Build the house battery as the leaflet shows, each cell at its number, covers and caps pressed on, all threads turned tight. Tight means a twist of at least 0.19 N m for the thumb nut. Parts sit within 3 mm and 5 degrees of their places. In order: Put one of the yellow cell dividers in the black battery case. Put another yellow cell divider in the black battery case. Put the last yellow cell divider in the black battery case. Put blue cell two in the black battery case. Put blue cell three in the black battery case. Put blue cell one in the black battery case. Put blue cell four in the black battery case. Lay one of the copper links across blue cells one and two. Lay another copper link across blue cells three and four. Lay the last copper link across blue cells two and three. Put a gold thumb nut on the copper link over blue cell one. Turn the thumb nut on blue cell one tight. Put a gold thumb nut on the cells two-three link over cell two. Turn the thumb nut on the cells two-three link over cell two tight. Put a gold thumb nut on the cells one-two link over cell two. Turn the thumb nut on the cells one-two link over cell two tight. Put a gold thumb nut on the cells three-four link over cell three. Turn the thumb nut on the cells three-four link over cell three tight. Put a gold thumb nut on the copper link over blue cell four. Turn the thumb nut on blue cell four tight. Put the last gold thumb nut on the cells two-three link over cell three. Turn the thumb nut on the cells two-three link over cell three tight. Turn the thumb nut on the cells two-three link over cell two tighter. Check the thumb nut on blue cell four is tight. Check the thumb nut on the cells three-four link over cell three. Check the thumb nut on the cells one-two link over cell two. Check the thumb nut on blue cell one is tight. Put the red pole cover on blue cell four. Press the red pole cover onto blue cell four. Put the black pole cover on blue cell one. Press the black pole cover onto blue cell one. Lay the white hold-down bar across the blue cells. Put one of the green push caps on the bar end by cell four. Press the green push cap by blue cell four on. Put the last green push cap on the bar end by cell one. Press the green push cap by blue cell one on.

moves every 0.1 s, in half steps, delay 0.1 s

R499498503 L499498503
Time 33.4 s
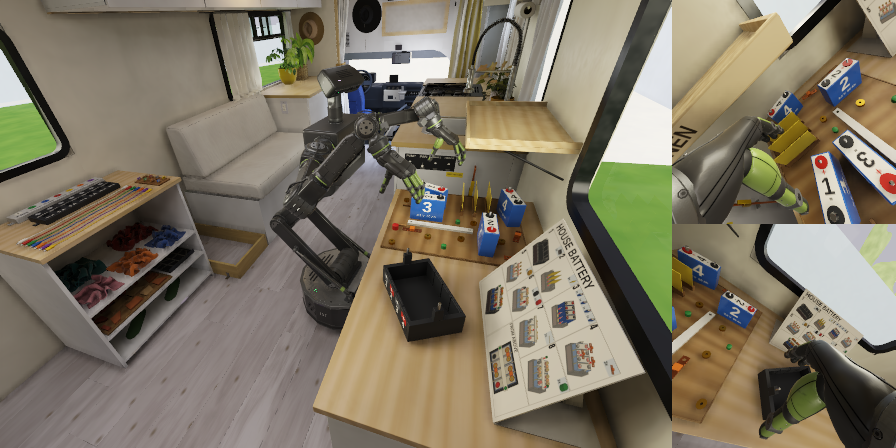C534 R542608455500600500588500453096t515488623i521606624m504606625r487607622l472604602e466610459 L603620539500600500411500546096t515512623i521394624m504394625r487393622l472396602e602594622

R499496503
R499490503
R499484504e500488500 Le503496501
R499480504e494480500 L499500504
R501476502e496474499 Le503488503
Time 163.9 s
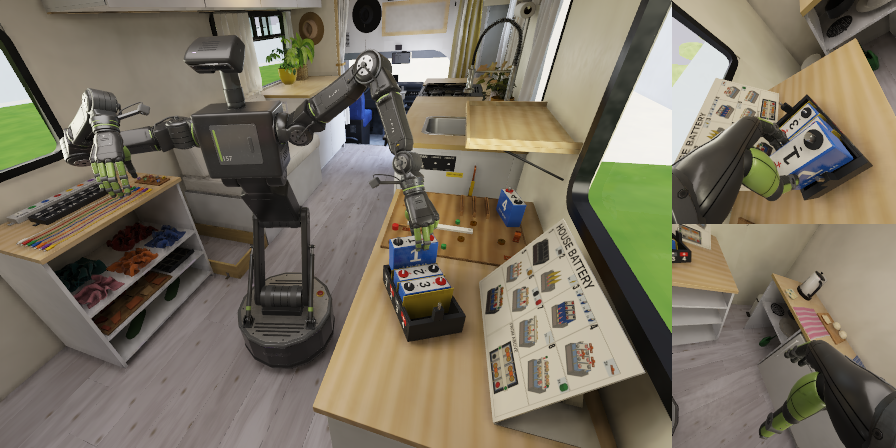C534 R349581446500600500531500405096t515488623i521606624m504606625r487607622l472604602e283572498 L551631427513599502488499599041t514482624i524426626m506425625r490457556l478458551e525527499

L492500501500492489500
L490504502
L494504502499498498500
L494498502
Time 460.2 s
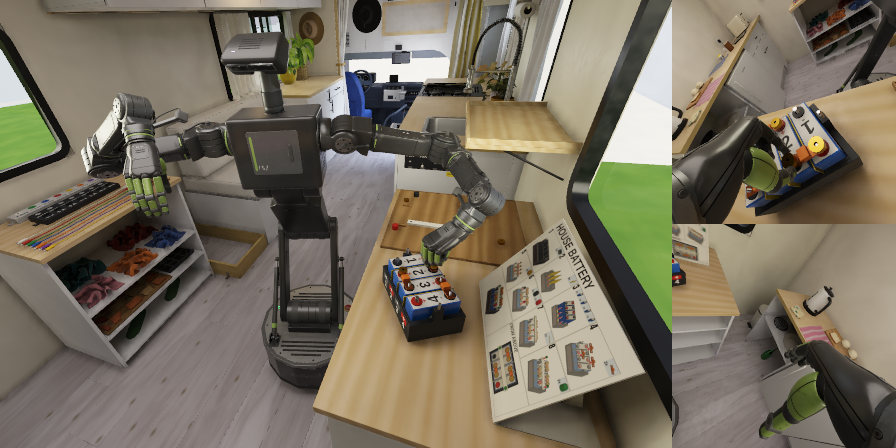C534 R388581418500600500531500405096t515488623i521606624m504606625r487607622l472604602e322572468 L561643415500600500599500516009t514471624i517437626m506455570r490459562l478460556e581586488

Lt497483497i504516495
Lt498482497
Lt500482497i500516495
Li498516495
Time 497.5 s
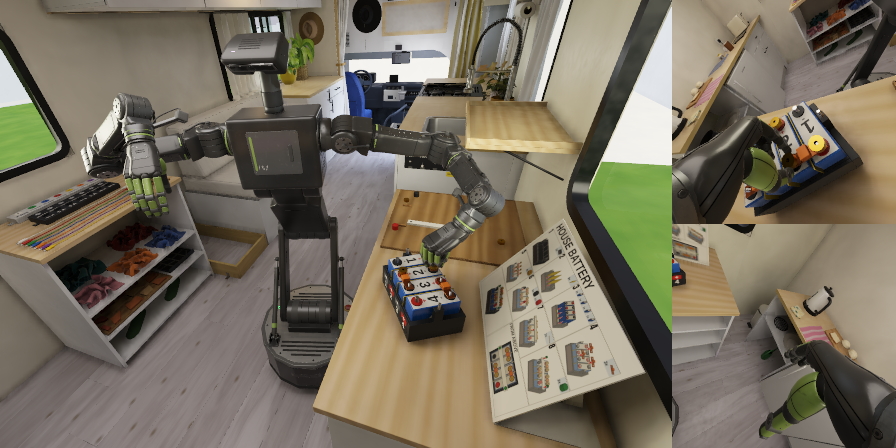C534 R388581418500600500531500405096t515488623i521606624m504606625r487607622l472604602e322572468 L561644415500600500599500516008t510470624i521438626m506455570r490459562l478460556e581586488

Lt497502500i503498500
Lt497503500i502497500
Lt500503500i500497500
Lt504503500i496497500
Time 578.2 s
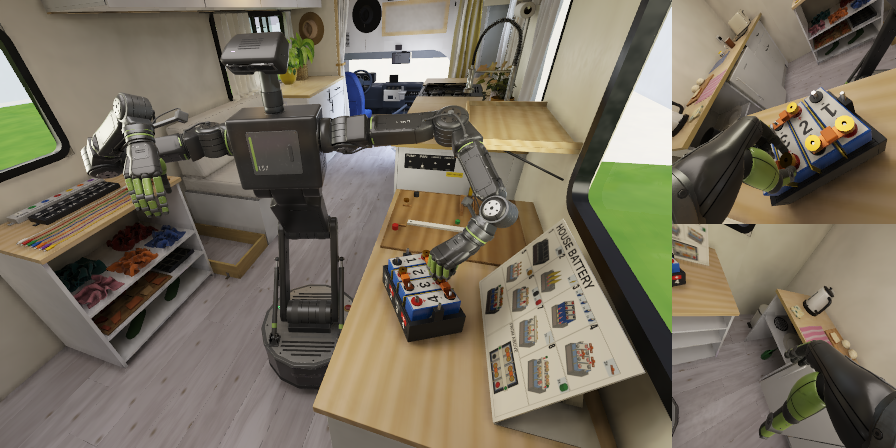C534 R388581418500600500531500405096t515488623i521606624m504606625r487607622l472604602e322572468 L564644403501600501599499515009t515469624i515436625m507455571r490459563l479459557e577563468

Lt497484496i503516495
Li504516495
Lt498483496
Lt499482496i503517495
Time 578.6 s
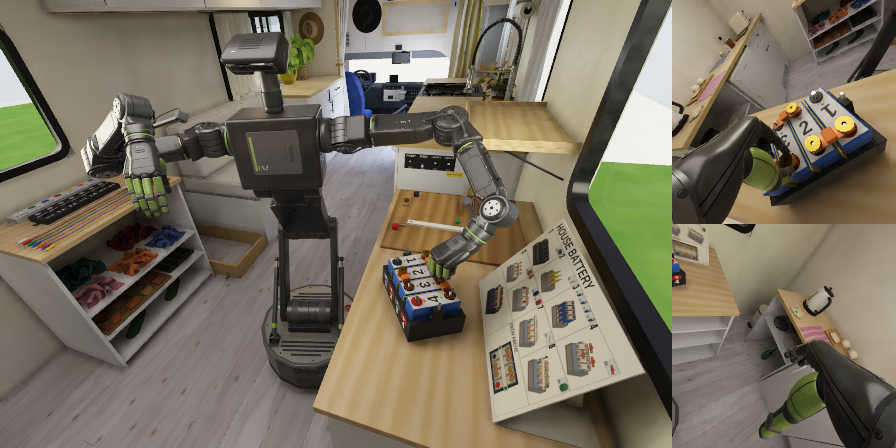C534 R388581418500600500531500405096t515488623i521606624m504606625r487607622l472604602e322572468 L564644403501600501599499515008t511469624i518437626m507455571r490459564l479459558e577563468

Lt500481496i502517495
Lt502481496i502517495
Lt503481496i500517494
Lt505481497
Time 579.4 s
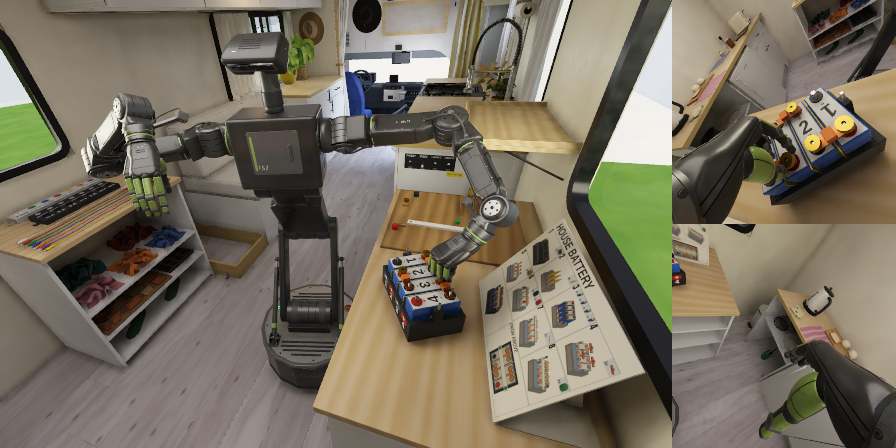C534 R388581418500600500531500405096t515488623i521606624m504606625r487607622l472604602e322572468 L564644403501600501599499515003t501466625i529440625m507455571r490459564l479459558e577563468

Lt509507500i490492500
Lt514507500i486493500
Lt512503499i489498499
Lt507495499i494506499
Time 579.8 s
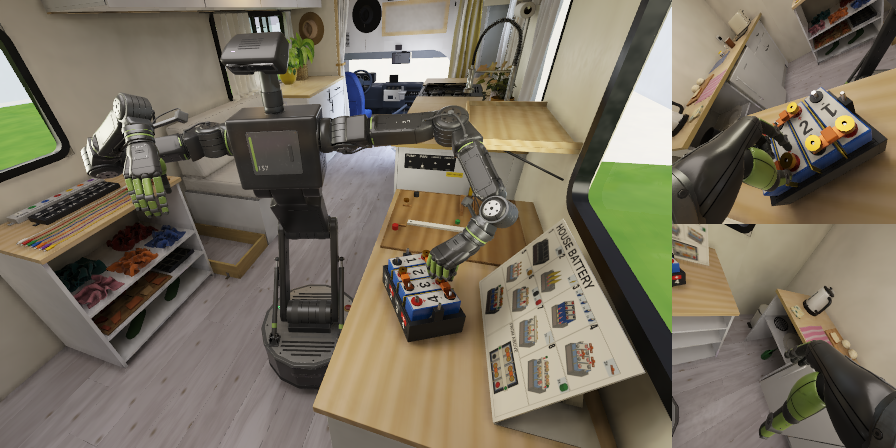C534 R388581417500600500531500405096t515488623i521606624m504606625r487607622l472604602e322572468 L564644403501600501599499515016t511474625i519431626m507455571r490459564l479459558e577563468

Lt503486497i499514497
Lt502482496i502518496
Lt498484496i503516496
Li503516495
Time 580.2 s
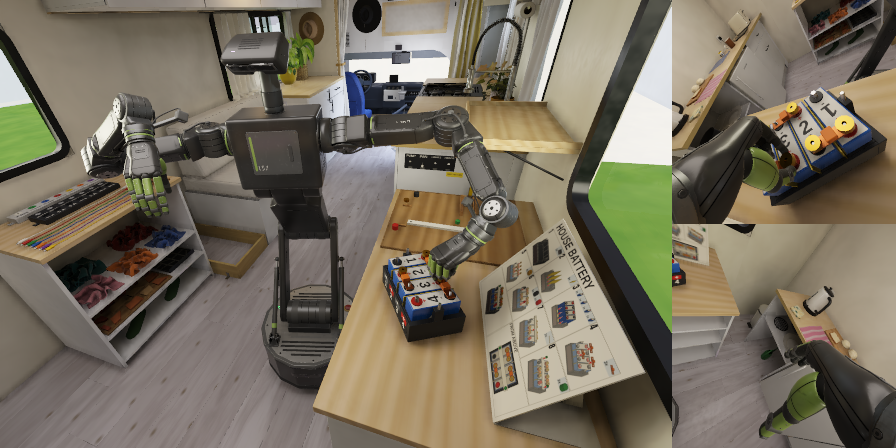C534 R388581418500600500531500405096t515488623i521606624m504606625r487607622l472604602e322572468 L564644403501600501599499515009t515469624i515436626m507455571r490459564l479459558e577563468

Lt498484496i504516495
Lt498483495
Lt499482495i504517494
Lt500481496
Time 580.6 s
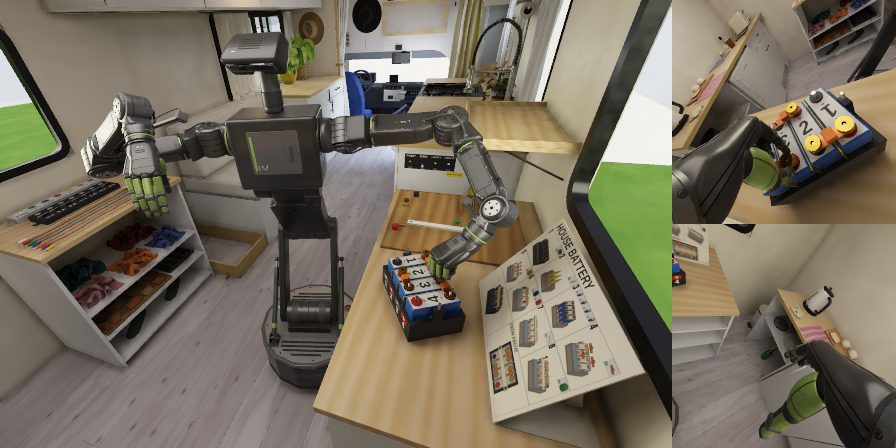C534 R388581418500600500531500405096t515488623i521606624m504606625r487607622l472604602e322572468 L564644403501600501599499515008t510469624i519437626m507455571r490459564l479459558e577563468

Lt501481496i502517494
Lt502481497i500517495
Lt504481497i499517495
Lt496498500i503501500
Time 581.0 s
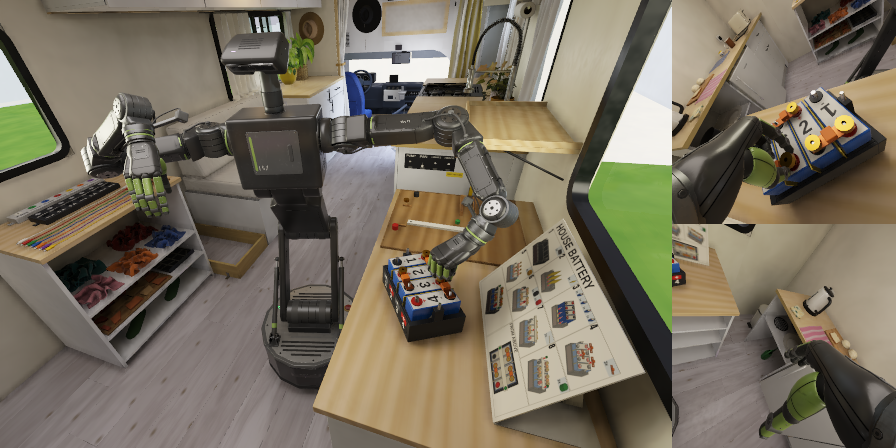C534 R388581418500600500531500405096t515488623i521606624m504606625r487607622l472604602e322572468 L564644403501600501599499515003t503465625i526440626m507455571r490459564l479459558e577563468

Lt496501500i505498500
Lt496502500i504496500
Lt500504499i500494500
Lt507506499i493493500
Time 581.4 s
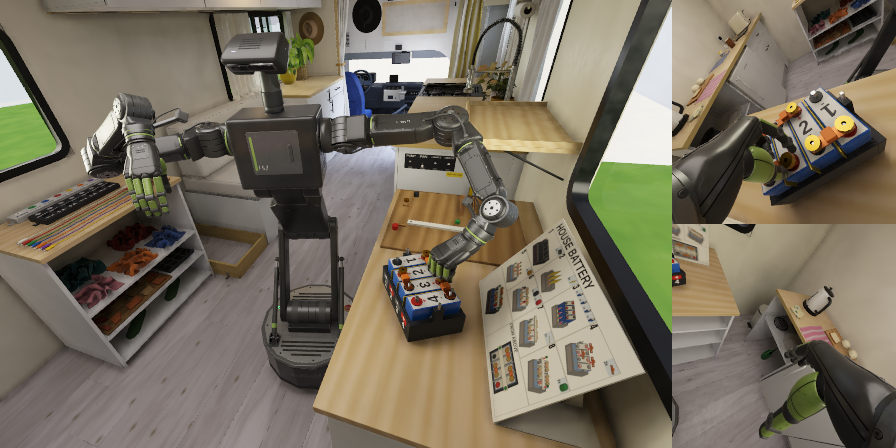C534 R388581418500600500531500405096t515488623i521606624m504606625r487607622l472604602e322572468 L564644403501600501599499515005t500467625i530439626m507455571r490459564l479459558e577563468

Lt513507499i487493500
Lt514506500i487495500
Lt509499500i492502500
Lt505490498i498511498
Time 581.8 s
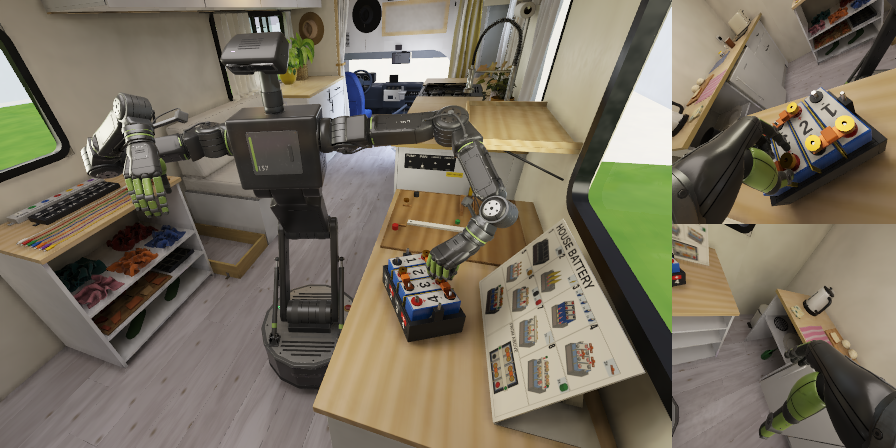C534 R388581417500600500531500405096t515488623i521606624m504606625r487607622l472604602e322572468 L564644403501600501599499515015t511473624i519431626m507455571r490459564l479459558e577563468

Lt502482496i501518496
Lt498483496i502517496
hold
Lt498484495i503516495
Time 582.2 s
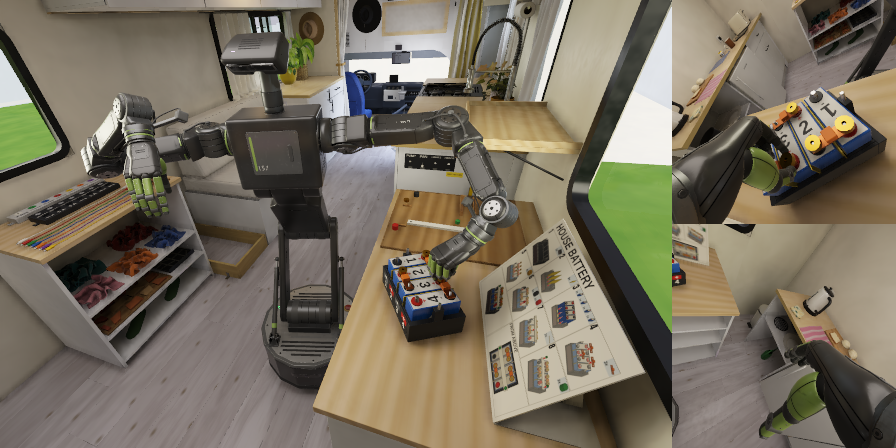C534 R388581418500600500531500405096t515488623i521606624m504606625r487607622l472604602e322572468 L564644403501600501599499515009t514470624i515436626m507455571r490459564l479459558e577563468

Lt498483495i504517494
Lt498482495i504517494
Lt499481496i504517495
Lt500480496i503517495
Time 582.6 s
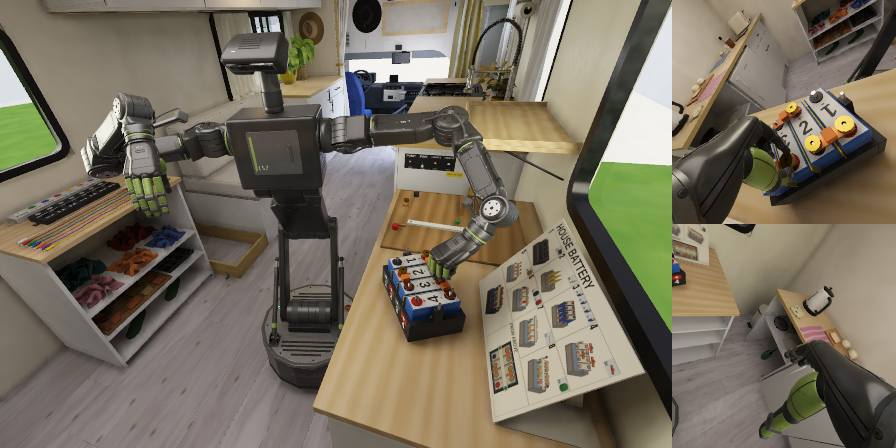C534 R388581417500600500531500405096t515488623i521606624m504606625r487607622l472604602e322572468 L564644403501600501599499515008t509469624i520437626m507455571r490459564l479459558e577563468

Lt501480496i501517495
Lt503480496i499517494
Lt497498500i503501500
Lt496501500i504498500
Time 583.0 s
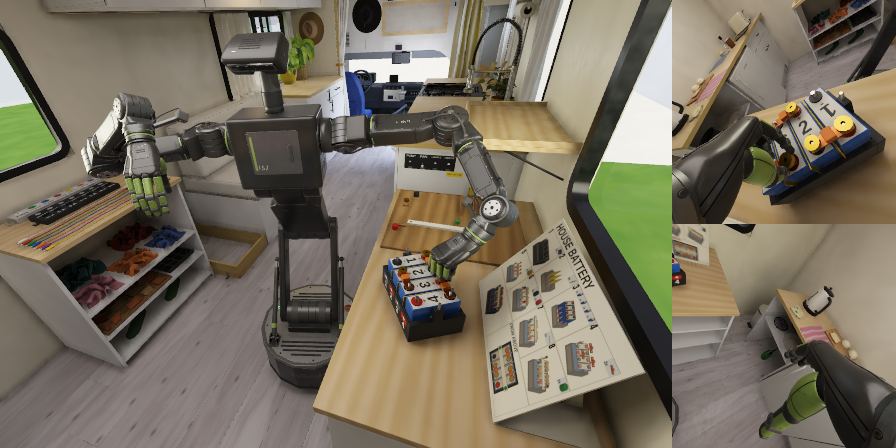C534 R388581418500600500531500405096t515488623i521606624m504606625r487607622l472604602e322572468 L564644403501600501599499515001t503464624i527442625m507455571r490459564l479459558e577563468

Lt495502500i504496500
Lt498503500i501495500
Lt504506500i496493500
Lt511507499i489493500
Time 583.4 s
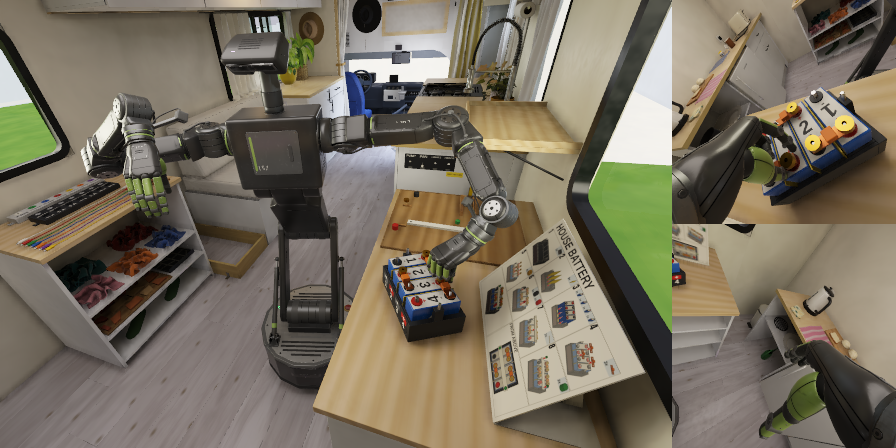C534 R388581417500600500531500405096t515488623i521606624m504606625r487607622l472604602e322572468 L564644403501600501599499515007t499468625i530437626m507455571r490459564l479459558e577563468

L499498503t514506499i486494500
Lt511502499i490499500
Lt506493499i495507499
Lt503485497i500516497
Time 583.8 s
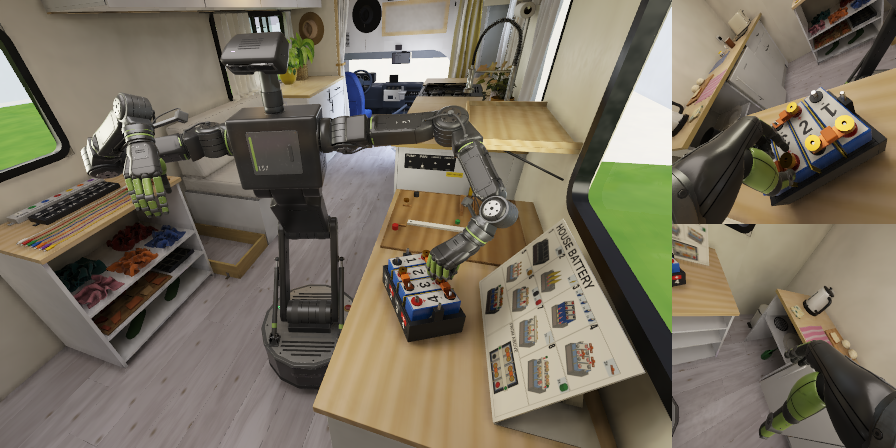C534 R388581418500600500531500405096t515488623i521606624m504606625r487607622l472604602e322572468 L564644403501600501599499515015t514473624i516431626m507455571r490459564l479459558e577563468

Lt502482496i502518496
Lt498484496i503517495
Lt497484496
Li504517495
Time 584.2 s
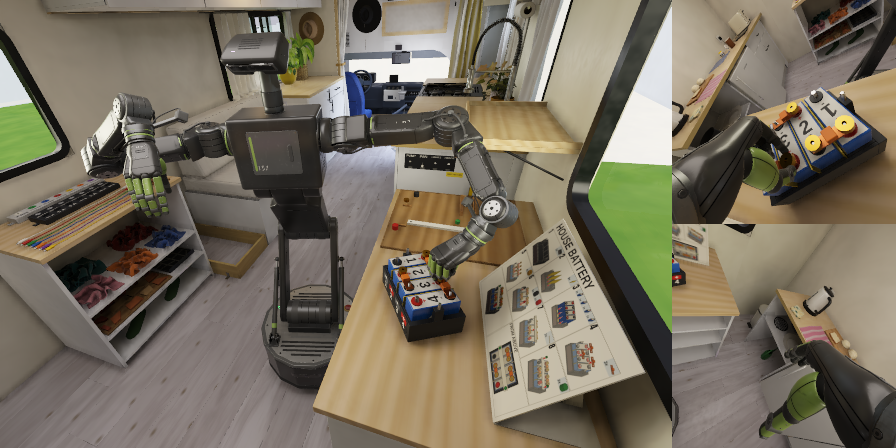C534 R388581418500600500531500405096t515488623i521606624m504606625r487607622l472604602e322572468 L564644403501600501599499515009t515469624i516435626m507455571r490459564l479459558e577563468

Lt499483496i504517495
Lt500482496
Lt501481496i502517494
Li501517495
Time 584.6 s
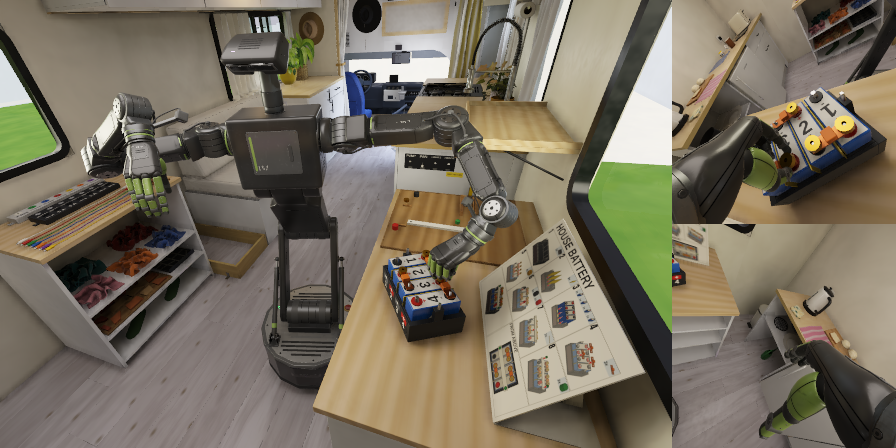C534 R388581418500600500531500405096t515488623i521606624m504606625r487607622l472604602e322572468 L564644403501600501599499515006t507467624i521438626m507455571r490459564l479459558e577563468

Lt504481497i500517495
Lt505482497i498517495
Lt497500500i504500500
Lt496503500i505497500
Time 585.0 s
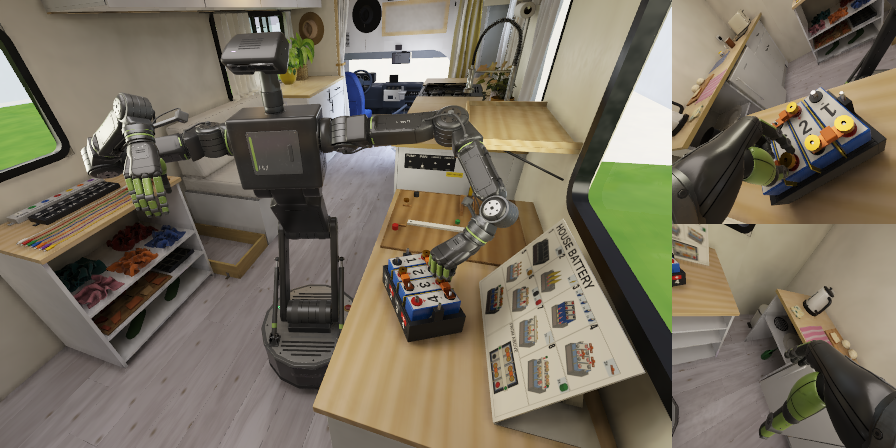C534 R388581418500600500531500405096t515488623i521606624m504606625r487607622l472604602e322572468 L564644403501600501599499515000t502463624i527442626m507455571r490459564l479459558e577563468

Lt496504500i503495500
Lt501506500i499494500
Lt508507500i492492500
Lt514507500i487493500
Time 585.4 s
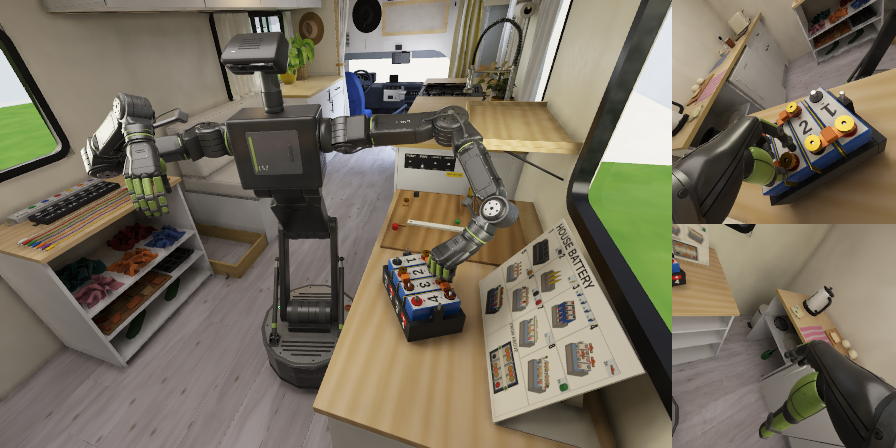C534 R388581417500600500531500405096t515488623i521606624m504606625r487607622l472604602e322572468 L564644403501600501599499515008t501469625i529436626m507455571r490459564l479459558e577563468

Lt512504500i487497500
Lt508497499i493504499
Lt503488498i498513498
Lt502482496i501518496
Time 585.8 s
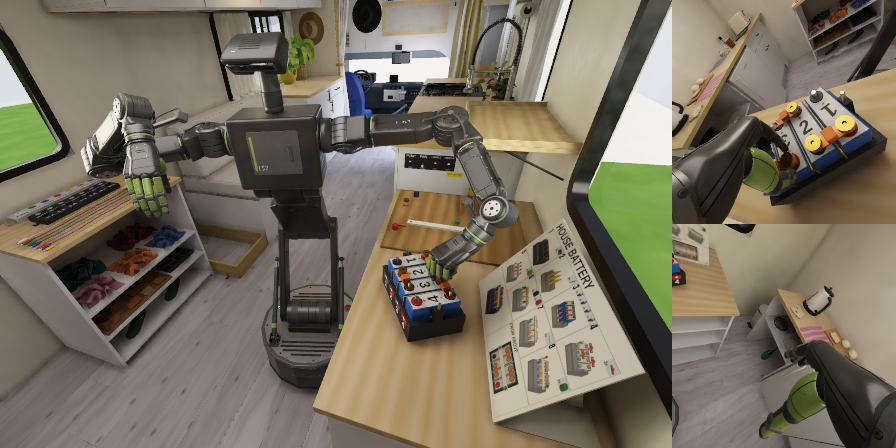C534 R388581418500600500531500405096t515488623i521606624m504606625r487607622l472604602e322572468 L564644403501600501599499515012t515472624i516434625m507455571r490459564l479459558e577563468

Lt498484496i502517496
Li503516495
Lt498484495i504516495
Lt498483495
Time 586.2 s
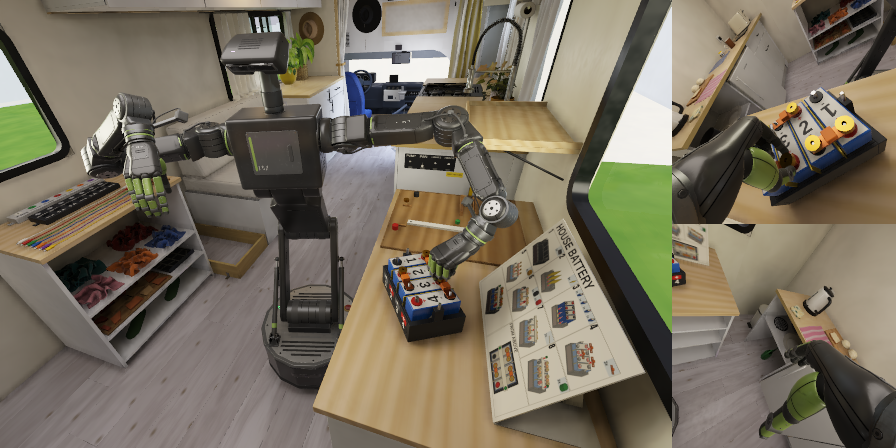C534 R388581418500600500531500405096t515488623i521606624m504606625r487607622l472604602e322572468 L564644403501600501599499515008t513469624i516437626m507455571r490459564l479459558e577563468

Lt498482495i504517494
Lt499481496i503517495
Lt500481496i502517494
Lt502481497i501517495
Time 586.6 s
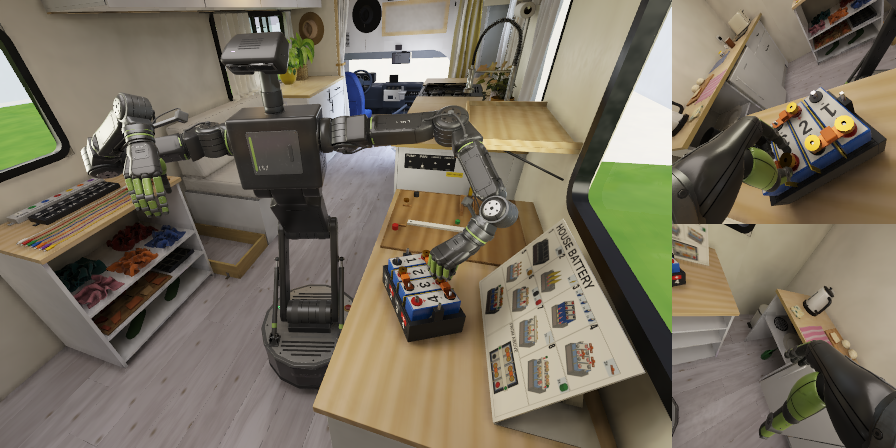C534 R388581418500600500531500405096t515488623i521606624m504606625r487607622l472604602e322572468 L564644403501600501599499515006t507467624i522438626m507455571r490459564l479459558e577563468

Lt504481497i499517495
Lt497498500i504501500
Lt496501500i505498500
Lt496502500i505497500
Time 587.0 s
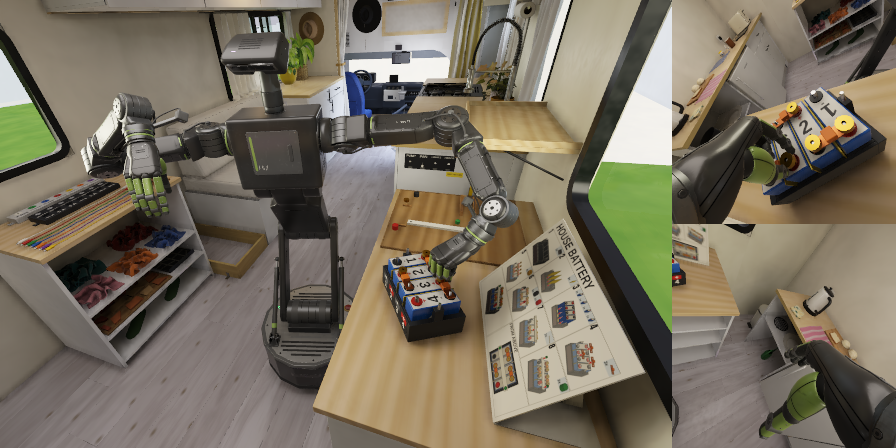C534 R388581418500600500531500405096t515488623i521606624m504606625r487607622l472604602e322572468 L564644403501600501599499515002t502465625i527441626m507455571r490459564l479459558e577563468

Lt499504500i501495500
Lt505506499i494493500
Lt512507499i488493500
Lt514506500i486495500
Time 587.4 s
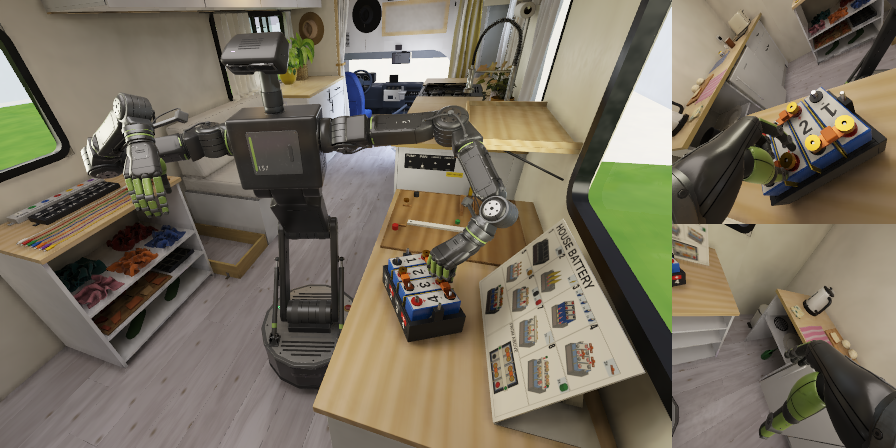C534 R388581417500600500531500405096t515488623i521606624m504606625r487607622l472604602e322572468 L564644403501600501599499515010t503470625i527434626m507455571r490459564l479459558e577563468

Lt510501500i491500500
Lt505491498i496509498
Lt502483496i501517496
Lt502482496i502517496
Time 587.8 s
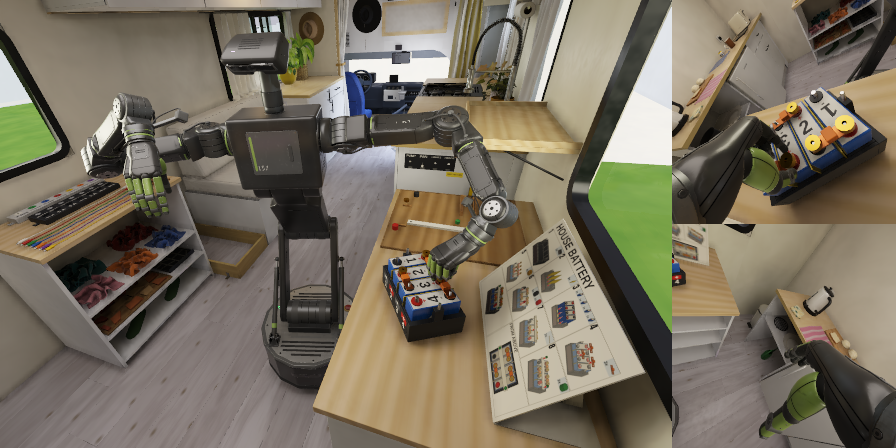C534 R388581418500600500531500405096t515488623i521606624m504606625r487607622l472604602e322572468 L564644403501600501599499515010t515470624i515435625m507455571r490459564l479459558e577563468

Lt498485496i503516496
Lt497484495i503516495
Li504516495
Lt498483495i504517494
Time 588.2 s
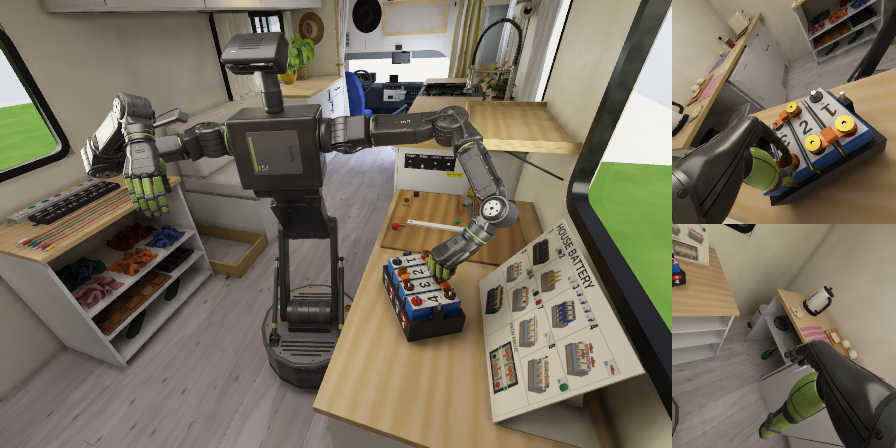C534 R388581418500600500531500405096t515488623i521606624m504606625r487607622l472604602e322572468 L564644403501600501599499515008t512469624i517436626m507455571r490459564l479459558e577563468

Lt499482496
Lt500481496i502517494
Li501517495
Lt503481496i500517495
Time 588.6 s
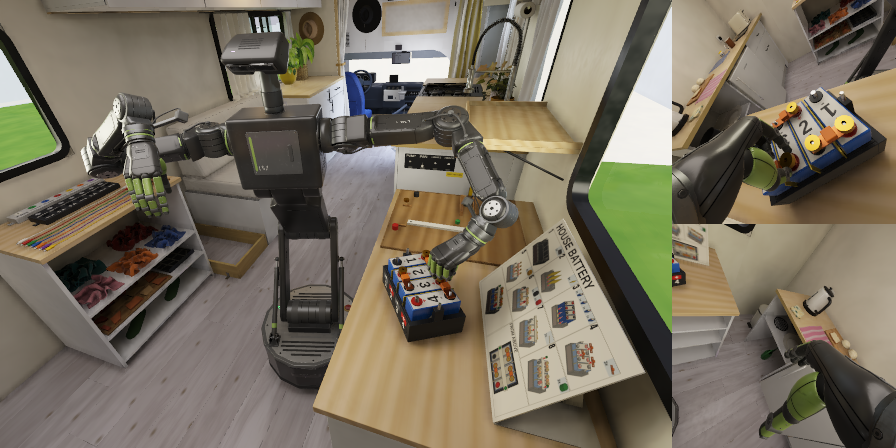C534 R388581418500600500531500405096t515488623i521606624m504606625r487607622l472604602e322572468 L564644403501600501599499515005t506467624i523439625m507455571r490459564l479459558e577563468

hold
Lt497501500i503499500
Lt496503500i504496500
Lt498504500i503495500
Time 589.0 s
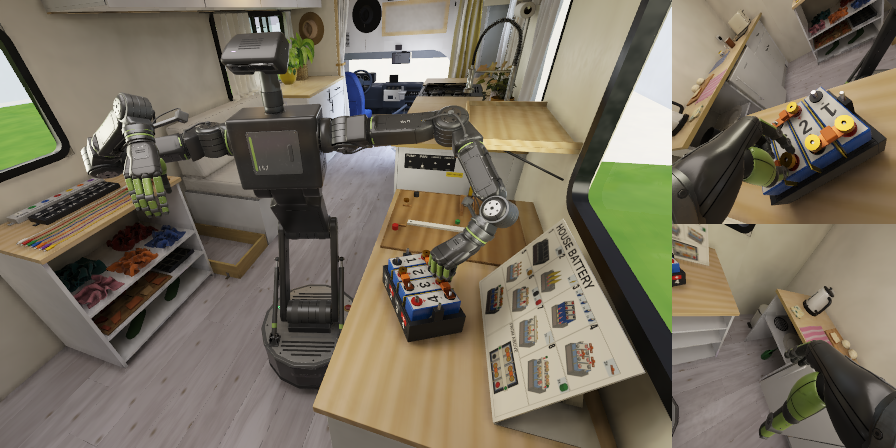C534 R388581417500600500531500405096t515488623i521606624m504606625r487607622l472604602e322572468 L564644403501600501599499515002t502465624i527441626m507455571r490459564l479459558e577563468

Lt503506500i498494500
Lt509507500i491493500
Lt513506500i487494500
Lt511502500i489498500
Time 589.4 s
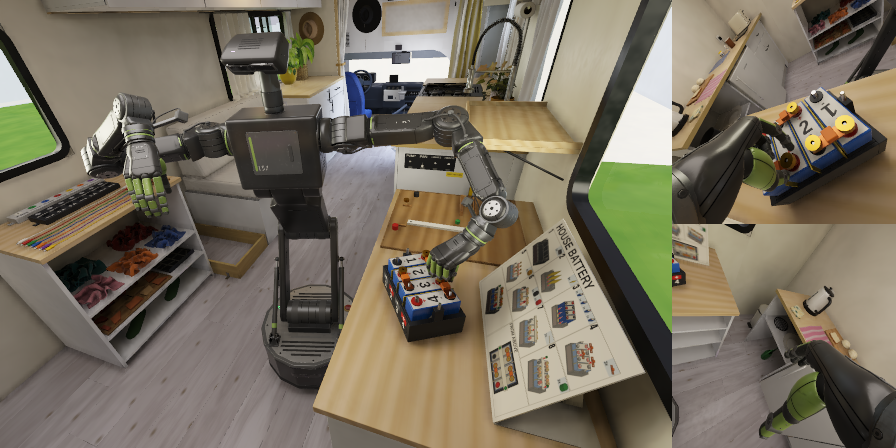C534 R388581417500600500531500405096t515488623i521606624m504606625r487607622l472604602e322572468 L564644403501600501599499515014t506472624i523432626m507455571r490459564l479459558e577563468

Lt507494499i495506499
Lt503486497i499515497
Lt502482496i502518496
Lt498484496i502516496
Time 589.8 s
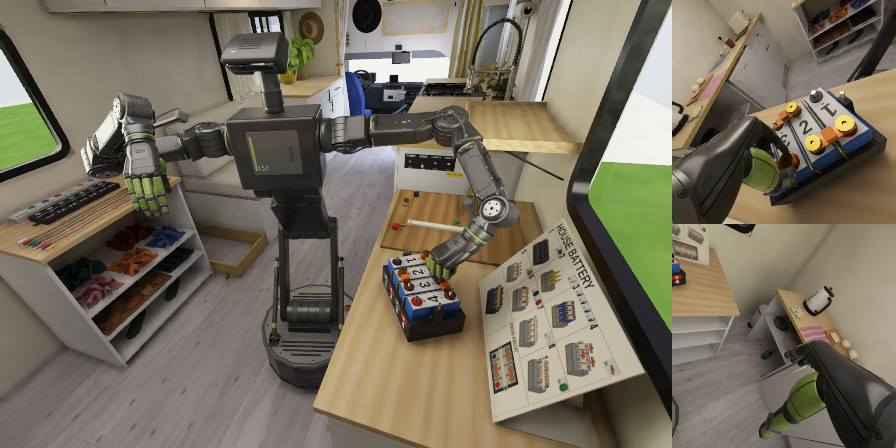C534 R388581418500600500531500405096t515488623i521606624m504606625r487607622l472604602e322572468 L564644403501600501599499515010t515470624i516435625m507455571r490459564l479459558e577563468

Li503516496
hold
Li503516495
Lt499484496
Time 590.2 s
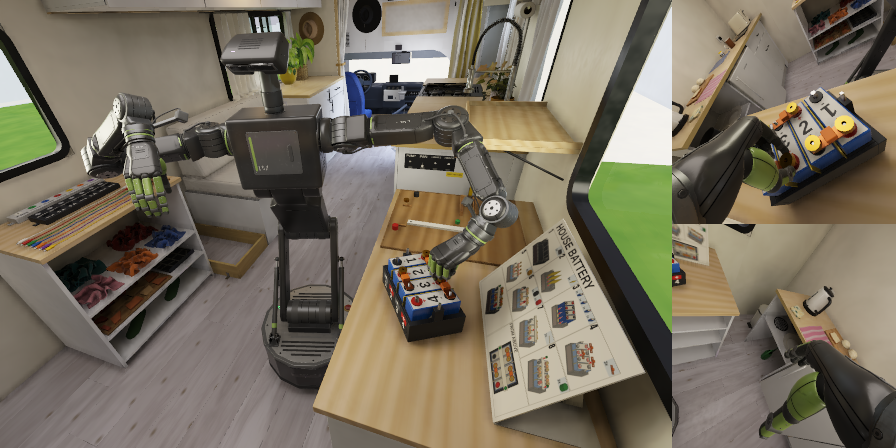C534 R388581418500600500531500405096t515488623i521606624m504606625r487607622l472604602e322572468 L564644403501600501599499515009t513469624i516436626m507455571r490459564l479459558e577563468

hold
hold
Li502516495
hold
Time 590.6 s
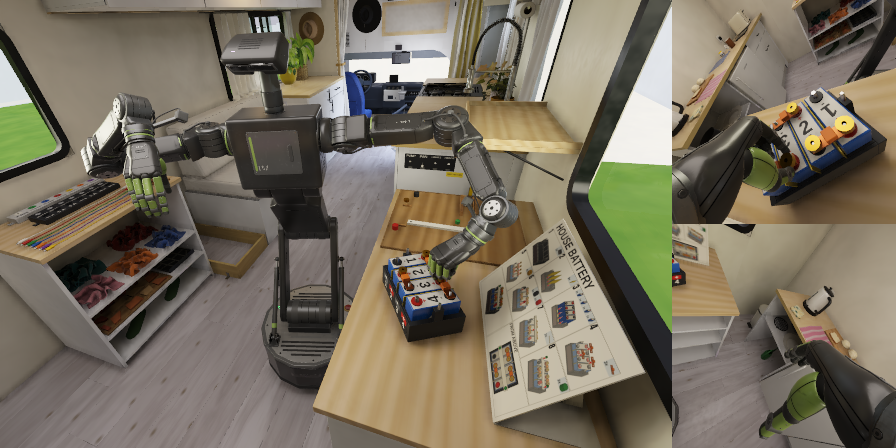C534 R388581418500600500531500405096t515488623i521606624m504606625r487607622l472604602e322572468 L564644403501600501599499515008t512469625i517437626m507455571r490459564l479459558e577563468

Lt500501500i501498500
Lt500505500i501495500
Lt500505500i501495500
Lt501504500i500496500
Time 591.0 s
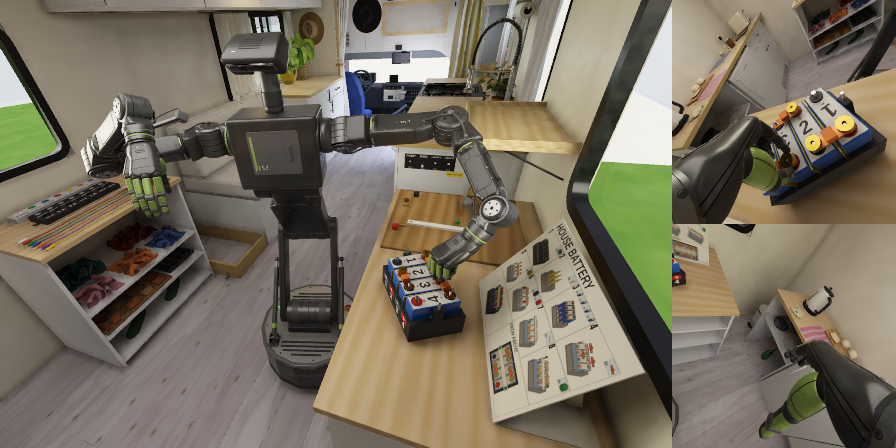C534 R388581417500600500531500405096t515488623i521606624m504606625r487607622l472604602e322572468 L564644403501600501599499515013t511472625i519434626m507455571r490459564l479459558e577563468

Lt502502500i498498500
Lt503501500i496499500
Lt503500500
Lt502496499i498504499
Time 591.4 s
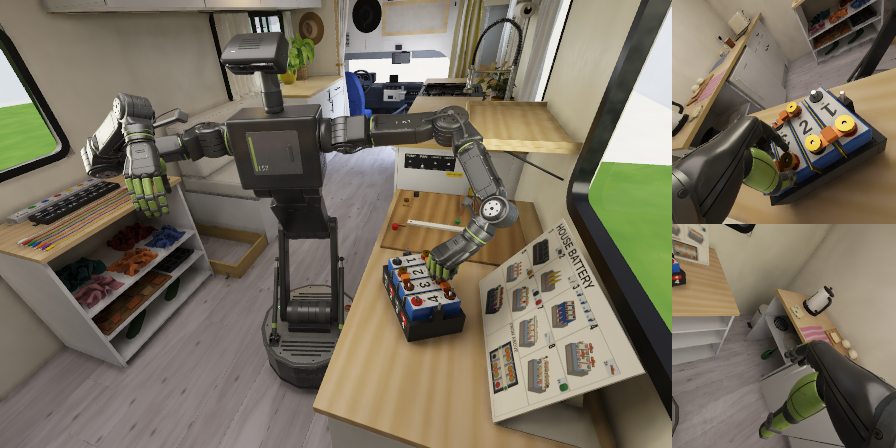C534 R388581418500600500531500405096t515488623i521606624m504606625r487607622l472604602e322572468 L564644403501600501599499515017t513475625i516430626m507455571r490459564l479459558e577563468

Lt502488498i500512498
Lt502482496i502518496
Lt498483496i503518496
hold
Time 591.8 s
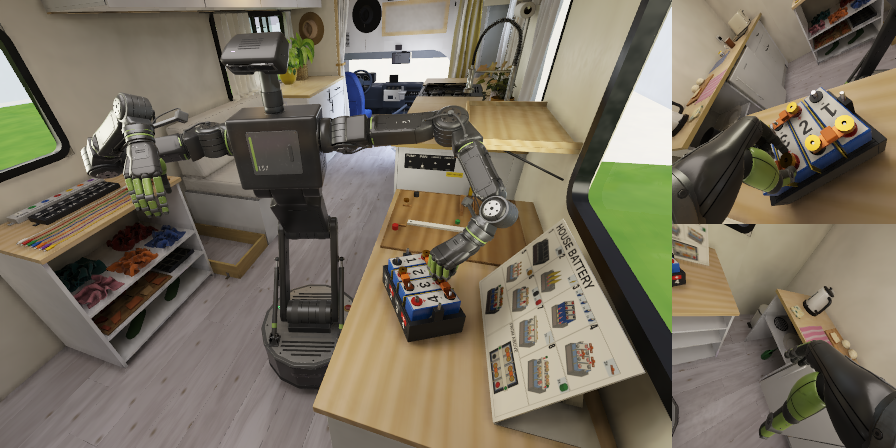C534 R388581418500600500531500405096t515488623i521606624m504606625r487607622l472604602e322572468 L564644403501600501599499515010t515470624i515435626m507455571r490459564l479459558e577563468

hold
Li502516495
hold
hold
